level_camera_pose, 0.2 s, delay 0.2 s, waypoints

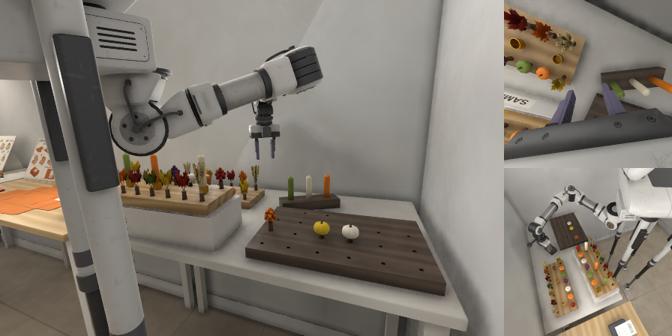R 42 183 967, 0 100 0, 98 0 19, 48. Base. Camera 382, -1 23 97, 100 5 0
R511546492500600500598500519048 B500500500

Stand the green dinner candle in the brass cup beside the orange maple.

R531551479499600500598501520048 B499500500
